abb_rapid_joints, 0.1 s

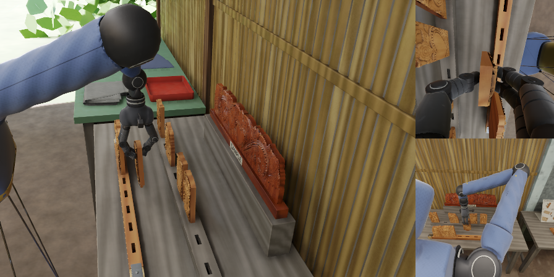R joints 122 31 -115 129 -68 16 9, 580 -102 208, 0 -1 -100, -100 8 0, 14, tips 0 -18 176, 15 19 178, -15 19 177. Torso joints 656. Base. Camera 384 -1250 898, 32 82 -48, 94 -35 4
MoveAbsJ [121.9,31.1,-114.8,129.0,-68.2,16.3,9.5], vmax, fine, tool0;
g_MoveTo 14.0;
Set_thumb [0.0,-17.8,175.9];
Set_index [15.2,18.9,177.6];
Set_middle [-15.2,18.6,177.5];
Set_torso [655.7];
Set_base [0.0,0.0,0.0];

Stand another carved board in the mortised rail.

MoveAbsJ [120.8,26.5,-112.2,130.1,-66.8,16.0,15.8], vmax, fine, tool0;
g_MoveTo 0.3;
Set_thumb [0.0,4.0,165.7];
Set_index [15.2,1.0,171.1];
Set_middle [-15.2,0.8,170.5];
